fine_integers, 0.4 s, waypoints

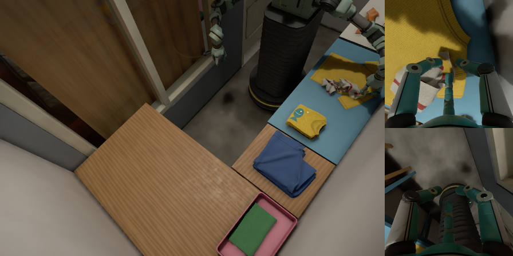R 592 -216 906, 0 0 -100, -87 -49 0, 33, tips 0 -24 147, 21 12 147, -21 12 147. L 207 670 817, 0 0 -100, 0 100 0, 31, tips 0 23 146, 20 -12 147, -20 -12 147. Base. Camera 1463 595 2204, -24 -41 -88, -66 73 -16
59247,-21553,90607,-27086,15849,9,3263,0,-2420,14666,2116,1245,14666,-2112,1181,14682,20711,66978,81731,-69,31413,-29,3055,0,2340,14648,1984,-1163,14657,-2033,-1164,14665,0,0,0

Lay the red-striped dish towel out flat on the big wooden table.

59235,-21556,90612,-27091,15852,24,3229,0,-2487,14680,2131,1238,14660,-2091,1174,14676,20673,67015,80663,-77,31412,-12,3069,0,2351,14648,2000,-1160,14652,-2049,-1161,14660,-9,3,0
